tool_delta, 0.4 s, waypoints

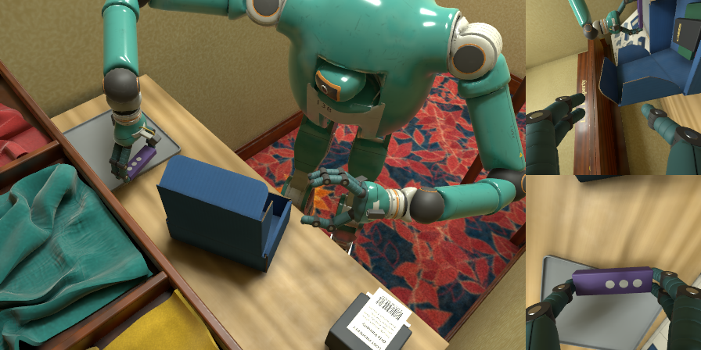R -290 825 715, -6 100 1, -45 -2 -89, 99, tips 0 -59 146, 12 57 148, -12 57 148. L 115 692 503, -99 -12 -5, -10 95 -31, 78, tips 0 48 145, 12 -47 147, -12 -48 147. Base. Camera 1669, 2 77 63, 100 -2 0

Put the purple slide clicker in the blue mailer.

R574476465498501452485t500528500i500479501m500476500 L500500500500500500501t500500500i500500500m500500499 B500500500
